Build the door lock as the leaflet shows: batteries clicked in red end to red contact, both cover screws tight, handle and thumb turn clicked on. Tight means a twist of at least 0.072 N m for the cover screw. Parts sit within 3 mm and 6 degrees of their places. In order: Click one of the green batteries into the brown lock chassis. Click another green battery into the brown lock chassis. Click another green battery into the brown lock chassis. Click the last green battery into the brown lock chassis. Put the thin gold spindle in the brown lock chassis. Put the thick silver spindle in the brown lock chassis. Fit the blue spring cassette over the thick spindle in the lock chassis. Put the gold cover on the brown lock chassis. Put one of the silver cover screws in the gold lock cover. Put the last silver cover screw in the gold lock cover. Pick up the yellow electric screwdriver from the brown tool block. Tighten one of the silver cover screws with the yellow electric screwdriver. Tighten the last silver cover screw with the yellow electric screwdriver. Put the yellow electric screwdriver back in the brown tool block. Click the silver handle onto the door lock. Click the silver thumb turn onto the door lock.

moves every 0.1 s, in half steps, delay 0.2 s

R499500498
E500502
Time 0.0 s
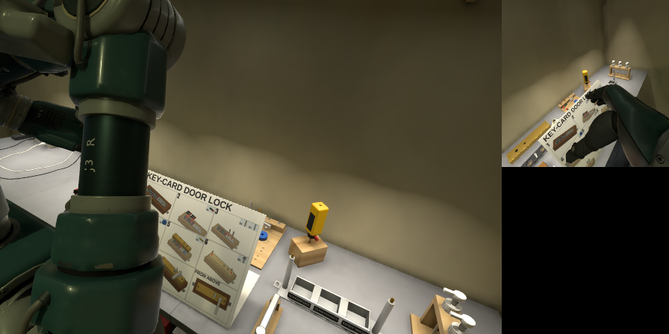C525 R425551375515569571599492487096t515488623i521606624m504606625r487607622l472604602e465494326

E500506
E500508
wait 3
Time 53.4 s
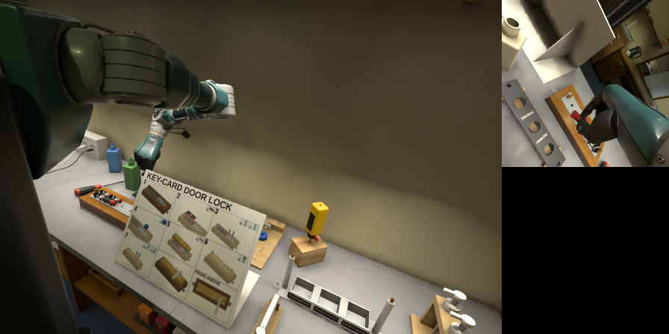C525 R409614460475597506486503401002t515535624i516558626m507546563r490542556l478542551e479535435

R412554483502530510500
R419550485502528508500
R429546487502526508500
R448536487502518508500
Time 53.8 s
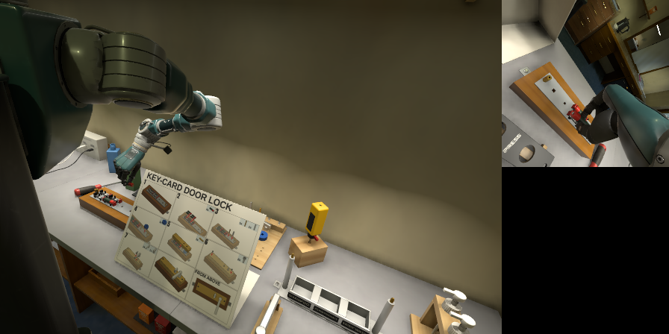C525 R389625458472595512463501407002t515535624i516558626m507546563r490542556l478542551e469544434

R465524491501512506500
R482510494
hold
R500500498502500500500
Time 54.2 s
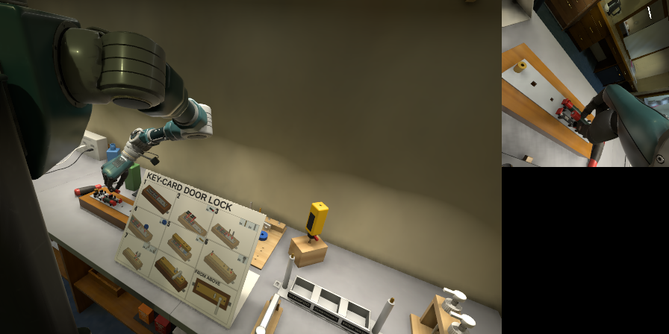C525 R378632456469594515452499412002t515535624i516558626m507546563r490542556l478542551e462551432

R500500498
hold
R499500496t502511497i502488496r500501500
R503506493503498503500t502518494i503481492
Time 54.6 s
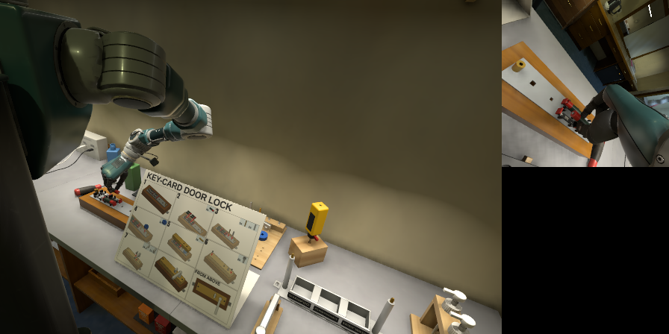C525 R378632456469594516452499412002t515535624i516558626m507546563r490542556l478542551e463551432

R506514488503496505500t502519494
R506518490t502520493i504480492
R501516494
R497516497
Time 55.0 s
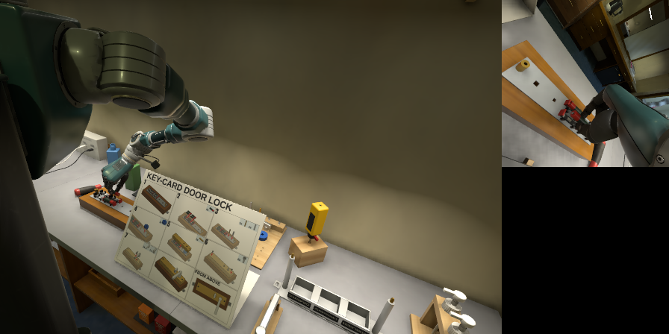C525 R380635455467593517453499412001t516535624i517557625m507546563r490543556l478542551e464553431

R498514498t504519493i497480491
R500512498t508518493i496480490
R501516496t505512496i495491496
R497518495
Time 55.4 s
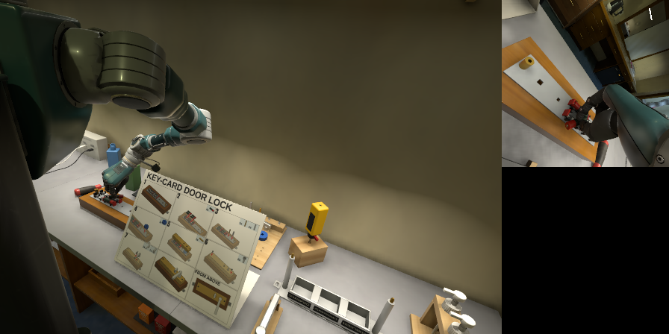C525 R379637455467593517453499412000t512544621i523545622m507546563r490543556l478542551e463554430

R495518495500498500500t507506498i499496498
R495520495t507501500i499503501m500499502r500500501l500500501
R496522493t508499501i499506502m500499503r500499502l501499502
R498520492i499507503m500499504r500498503l501499503
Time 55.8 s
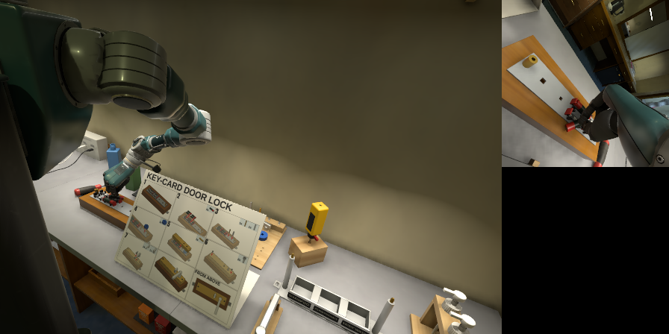C525 R380638456466592518453500412000t508543621i518543620m507546563r490543556l478542551e462555430

Rt508501501m500499504r500499503
Rl500499502
Rr500500502
R498500498500500500500
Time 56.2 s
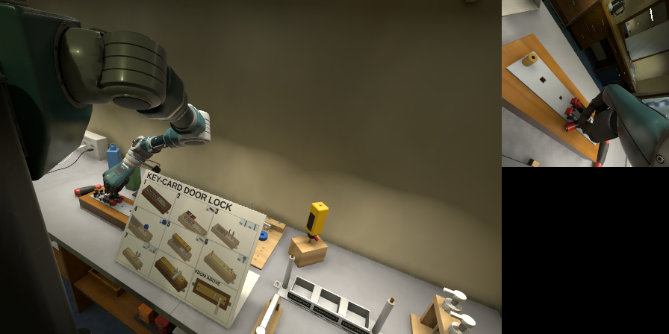C525 R379639456466592518453500412000t507541622i519542619m507544568r490542560l479540554e461555430

hold
Rm500500501
Rt507503500i499504503
R499498496t507504499i499503502m500500499r500500499
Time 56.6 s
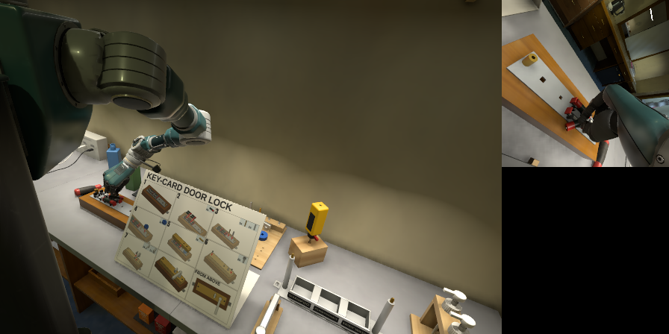C525 R379638456466592518453500412000t508542622i518544620m507544568r490541561l478540555e462555430

Rt507505499i499502501l501501499
Rt508507499i500499500r500500498
R497500497t507507498i500498499m500500499l500501499
Rt508508498i501497499m500501498l500500499
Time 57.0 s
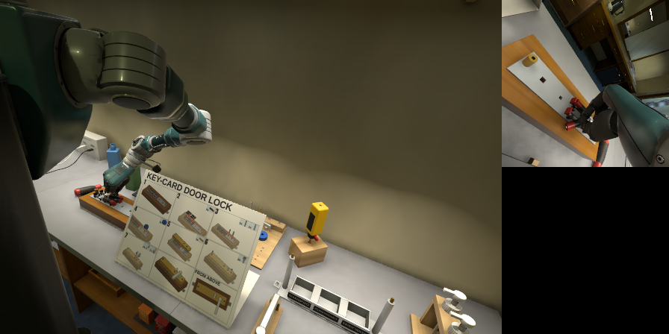C525 R379638456466592518453500412000t508543622i518544621m507544568r490541560l479540555e463555430

R500498498t508510497i501496498r500501499l500500499
Rt508509497m500500498r500501498
Rt508506498i500498499m500500499
R499500496t508506498i500497499
